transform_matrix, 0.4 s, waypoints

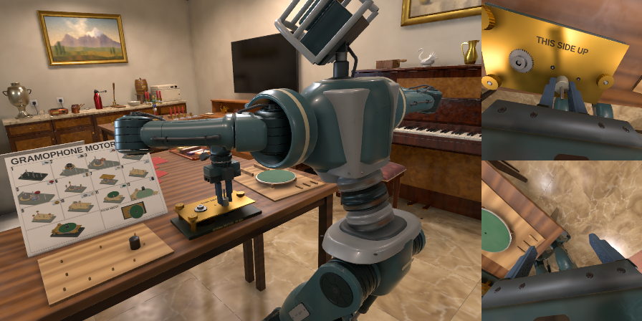R 267 -371 975, 0 0 -100, -58 -82 0, 101. L 329 182 872, 0 0 -100, -8 -100 0, 24. Base. Camera -441 705 1272, 76 -59 -28, -63 -78 -6
right matrix: 0.818 -0.575 -0.005 0.267 -0.575 -0.818 0.002 -0.371 -0.005 0.001 -1.000 0.975; gripper: 0.101
left matrix: 0.996 -0.084 0.000 0.329 -0.084 -0.996 -0.004 0.182 0.000 0.004 -1.000 0.872; gripper: 0.024
base: 0.000 0.000 0.000

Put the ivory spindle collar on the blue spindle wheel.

right matrix: 0.803 -0.597 -0.008 0.270 -0.596 -0.803 0.010 -0.369 -0.013 -0.004 -1.000 0.973
left matrix: 0.998 -0.069 0.003 0.329 -0.069 -0.998 -0.004 0.182 0.003 0.003 -1.000 0.873; gripper: 0.020
